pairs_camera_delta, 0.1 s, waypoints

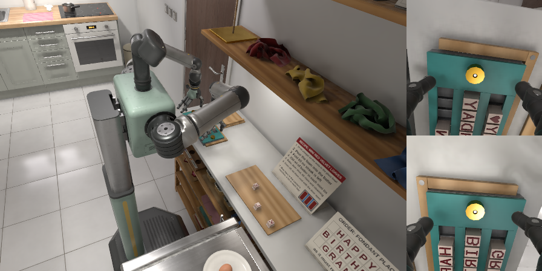R 63 -17 1561, -7 74 67, -81 35 -47, 94, tips 0 -59 146, 23 103 129, 0 52 147, -23 103 129. L -65 -189 1744, -7 76 65, 87 -28 42, 95, tips 0 59 146, 23 -102 129, 0 -53 147, -23 -99 133. Base. Camera 1104, 6 -75 -66

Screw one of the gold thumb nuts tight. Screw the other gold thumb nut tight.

R: position x=-2 y=-1 z=+1 rotation rx=+1.0 ry=-12.4 rz=-10.8 grip=-15 thumb thumb_x=+0 thumb_y=+7 thumb_z=-1 index index_x=+0 index_y=+0 index_z=+0 middle middle_x=+0 middle_y=-11 middle_z=-4 ring ring_x=+0 ring_y=-1 ring_z=+0 | L: position x=+0 y=+2 z=+1 rotation rx=+0.3 ry=+1.6 rz=+1.2 grip=-15 thumb thumb_x=+0 thumb_y=-6 thumb_z=-1 index index_x=+0 index_y=+0 index_z=+0 middle middle_x=+0 middle_y=+11 middle_z=-3 ring ring_x=+0 ring_y=-4 ring_z=-4 | base forward=+0 left=+0 turn_left=+0.0
